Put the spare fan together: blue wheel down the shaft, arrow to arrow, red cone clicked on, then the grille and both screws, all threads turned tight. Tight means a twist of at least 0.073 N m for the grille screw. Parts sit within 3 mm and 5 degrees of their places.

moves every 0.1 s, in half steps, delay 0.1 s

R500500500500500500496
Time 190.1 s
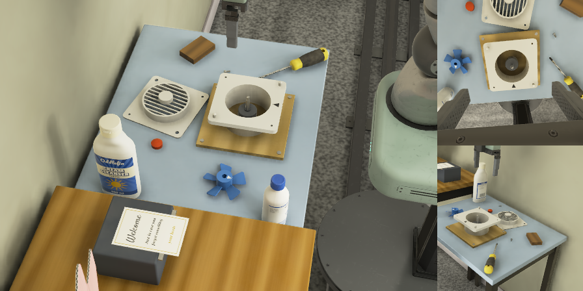C550 R511734521500600500521500598110e597646513

R500506494500502500500
R498514484500504500487
R495528468500508500500
R491544450500514500488
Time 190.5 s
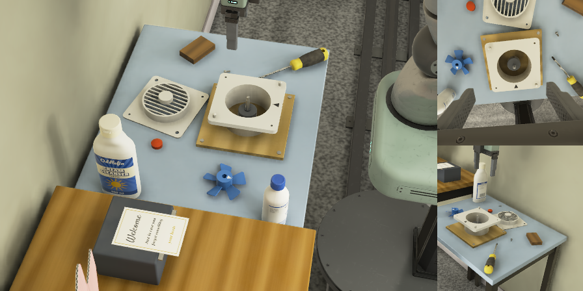C550 R511736518500600500523500597095e596646513

R489556436500518500500
R489560428500520500487
R489562426500522500500
R489564424500522500490
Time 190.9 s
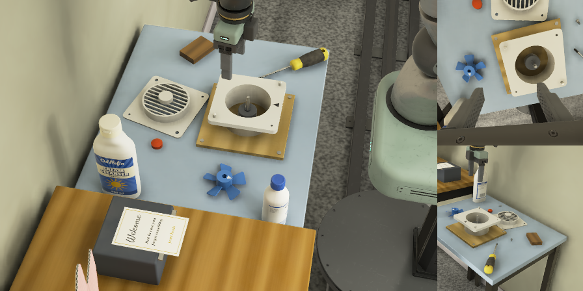C550 R509748504500600500537500593070e590647511

R489562428500520502500
R491558434500518502496
R493546448498514500500
R495530466498510500500
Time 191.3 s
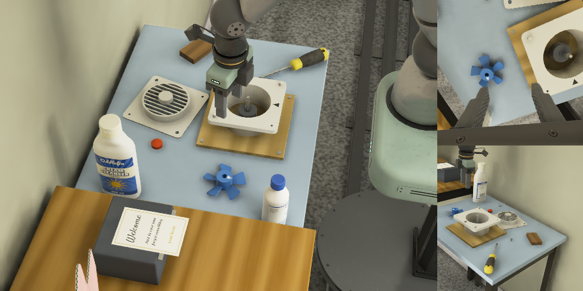C550 R507761489500600501550500587056e580651506

R498514482
hold
R500500500500500500500
hold
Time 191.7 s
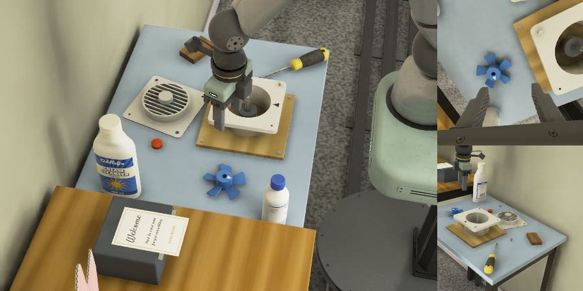C550 R506764485500600500553500585056e577652505

R500500500
R500504496500498500500
R498510490500494500500
R498522482500486500500
R495534472500478500500
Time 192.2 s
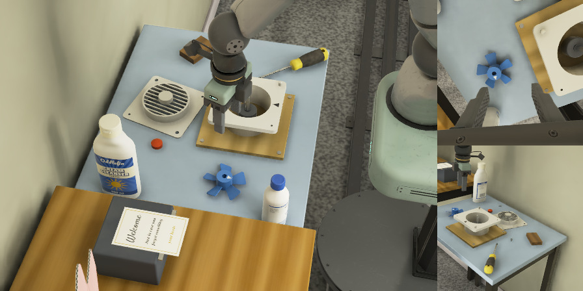C550 R506766484500600500550500587056e576653504

R495544468500474500500
R495550468500470500497
R497554472500468500500
R498560474500468500500
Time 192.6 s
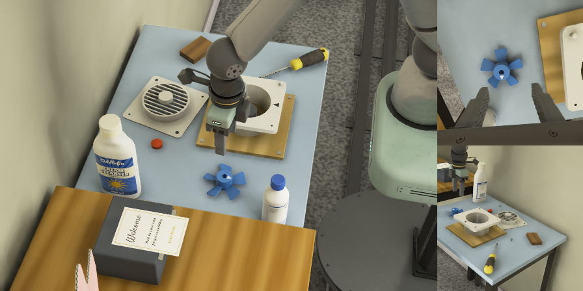C550 R505776477500600500530500595053e569657502

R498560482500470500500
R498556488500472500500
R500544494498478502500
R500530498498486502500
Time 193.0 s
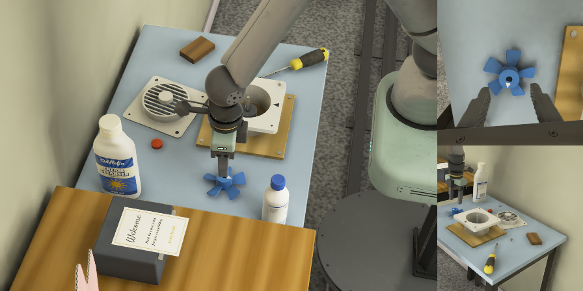C550 R505789473500600500509500600053e560662500

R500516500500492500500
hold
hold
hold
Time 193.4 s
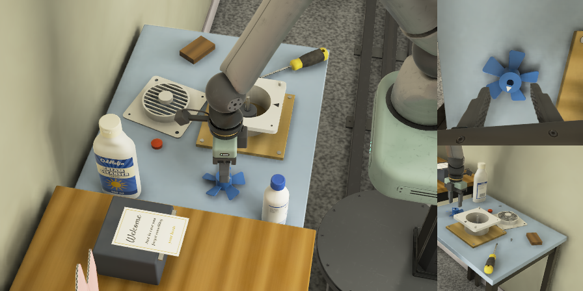C550 R505792473500600500503500600053e558665500

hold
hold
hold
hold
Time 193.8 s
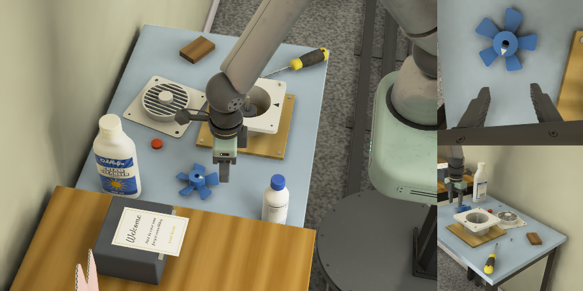C550 R505792473500600500503500600053e558664500

hold
R486500500500502500500
R468500501500504500500
R446502501500508500500
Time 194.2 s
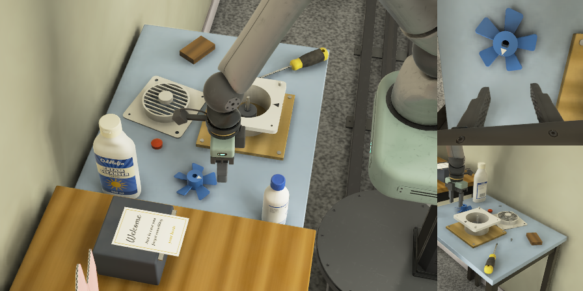C550 R503792473500600500504500600053e557665500

R432502501500512500500
R440500501500510500500
R460500501500506500500
R482500500
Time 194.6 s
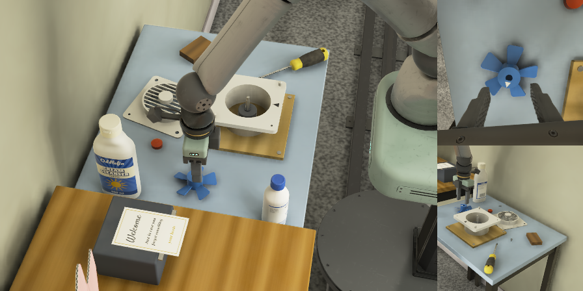C550 R490792473500600500511500599053e551670499

R494500500
hold
R500500500
R500502500500500500497
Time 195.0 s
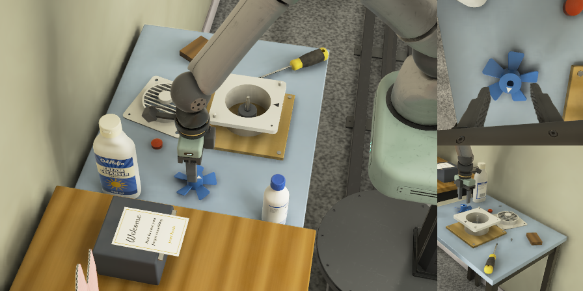C550 R489792473500600500512500599053e550672499

R500510500
R500520500500500500496
R500528500
R500532500
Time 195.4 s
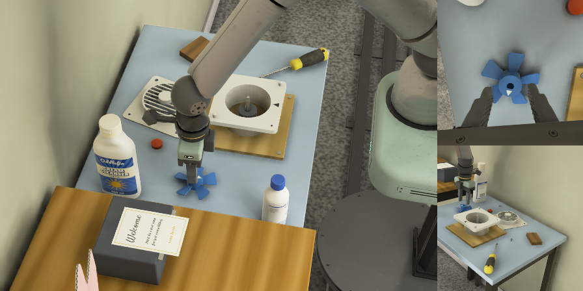C550 R489795473500600500512500599046e549673499

R500528500
R500518500
R500510500
hold
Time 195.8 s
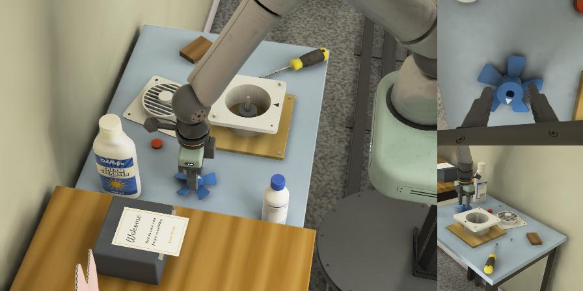C550 R489800474500600500512500599046e546676498

hold
R500500500500500500460
R500500500500500500460
R500500500500500500462
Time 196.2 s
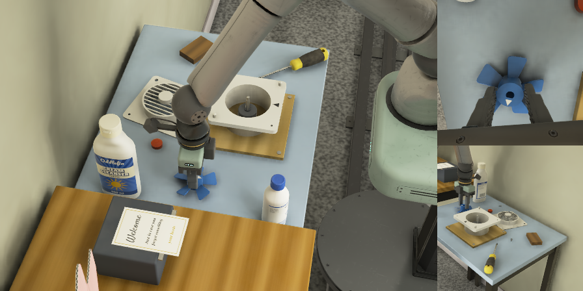C550 R489800474500600500512500599034e546676498

hold
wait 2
R500486500
R500470500
R504444506500496500500
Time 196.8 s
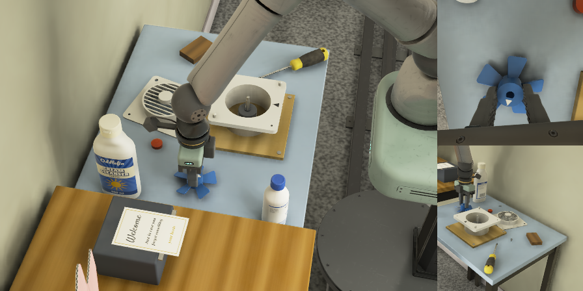C550 R489798474500600500512500599033e546675498

R510424514500492500500
R523420532500490500500
R533428551500488500500
R543448569500488500500
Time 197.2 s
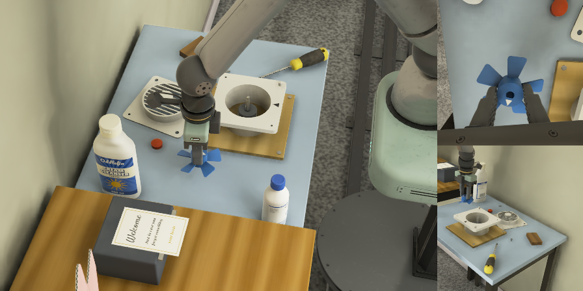C550 R492783479500600500506500600033e555666502

R551470579500490500500
R554486581500490498500
R556492583500490498500
R556494585500492500500
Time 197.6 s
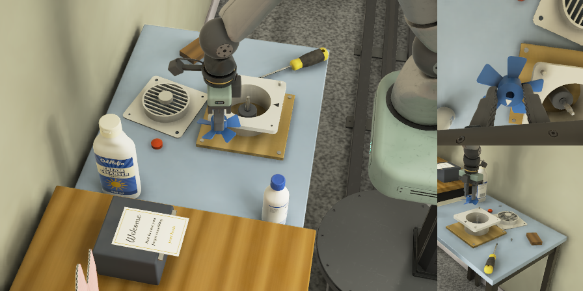C550 R503776496500600500497500600033e567657511

R556494585502492500500
R552496581502490498500
R547500571500490498500
R535506551500494500500
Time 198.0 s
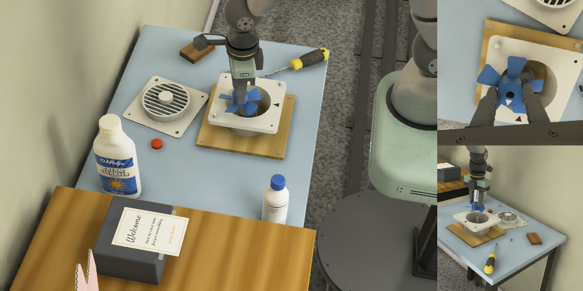C550 R515775514500600500490500600033e577652517

R521510530
R508508512
hold
hold
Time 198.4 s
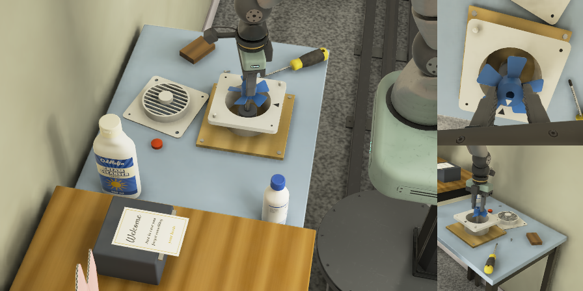C550 R519777520500600500489500599033e580651520

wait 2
R498504500
R498510502
R500510502
R500510500
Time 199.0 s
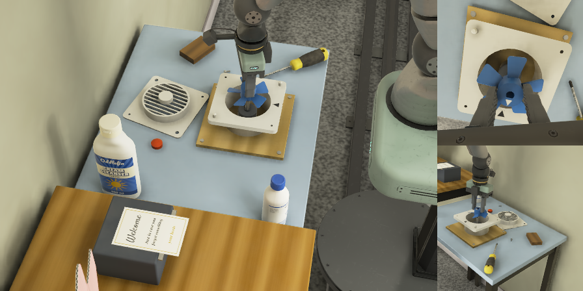C550 R518778520500600500489500599033e579652520

R500510500500500498500
R498508502498500494500
R498508502498500494500
R498508502500500496500
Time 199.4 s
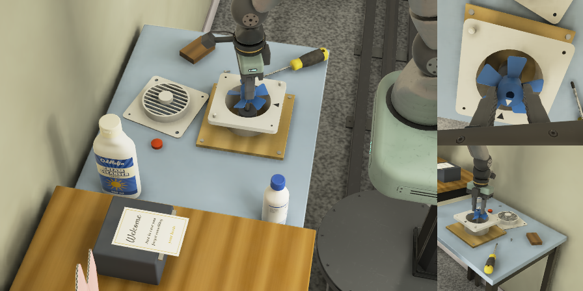C550 R518780520503600499489501599033e576653521

R498508500500500498500
R498506500
R498504498
R496504494
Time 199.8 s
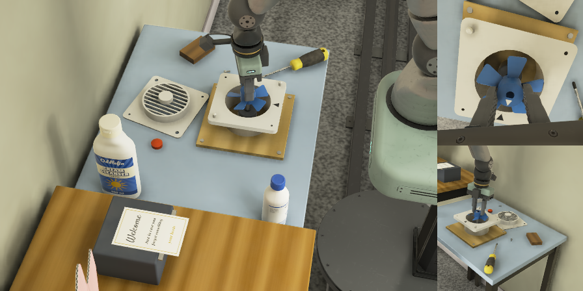C550 R518782520505600499489501599033e574654521

R498506496502500506500
R500508500502500510500
R502502502
hold
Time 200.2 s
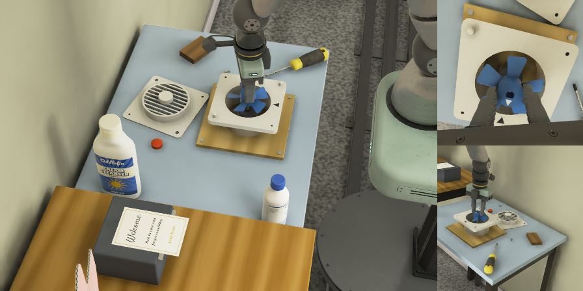C550 R518783520500600500489500599033e575654520

R500500500
hold
R500502500
R500510500
R500518500
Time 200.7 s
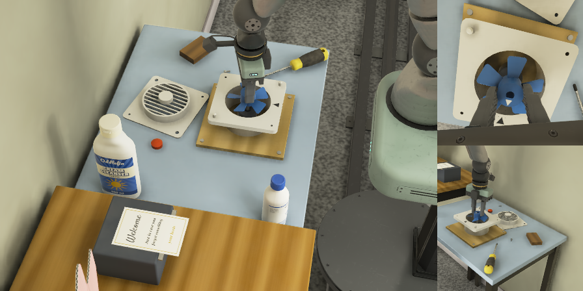C550 R518783520500600500489500599033e575654520

R500524500
R502524500
R500520500
R500514500
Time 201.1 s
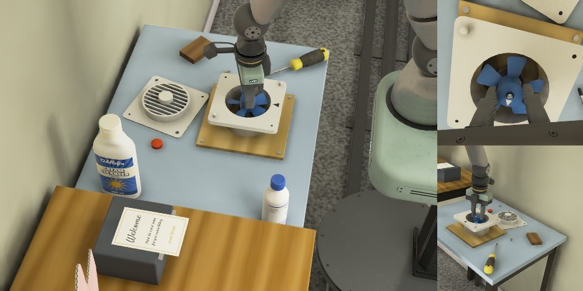C550 R519788520500600500489500599033e571656521

R500508500
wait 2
R500502500
R500500500500500500512
hold
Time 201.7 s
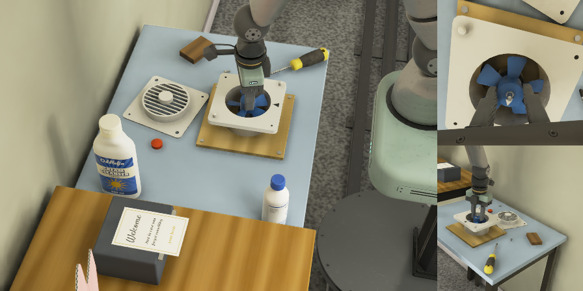C550 R518789520500600500489500599033e570656521

hold
hold
R500498500
R500486500
R498472498
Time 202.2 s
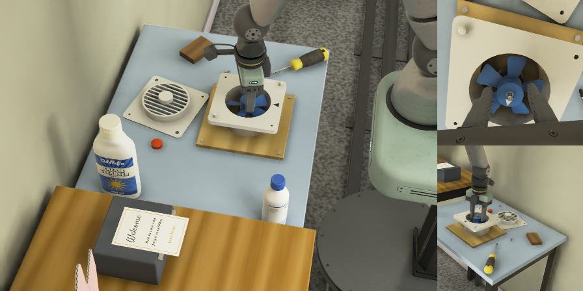C550 R519788520500600500489500599045e571656521

R488464494
R470466491
R442478481
R417490472
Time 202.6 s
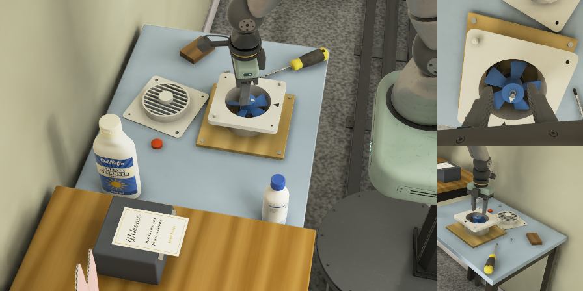C550 R514781518500600500489500599045e574654520

R405502468
R403508468500500500497
R403510466
R403510466
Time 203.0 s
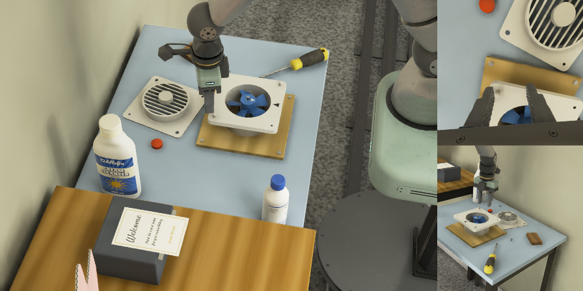C550 R493782511501600500489500599042e562661518

R403516468
R407526468
R421542471
R440554479e448562497
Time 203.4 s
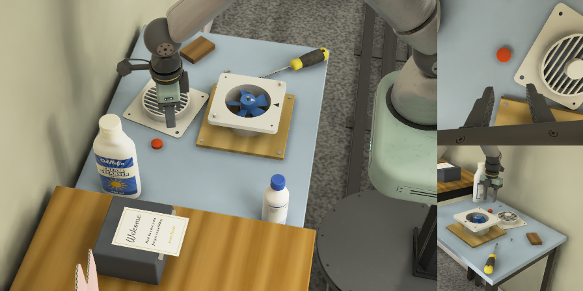C550 R473786504501600500489500599042e547674515

R466550489
R488534496
R498516500
hold
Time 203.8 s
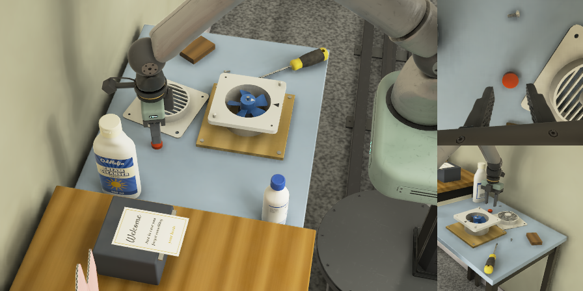C550 R466795501501600500489500599042e538684514

hold
R500500500
R500502500500500500496
R500512500
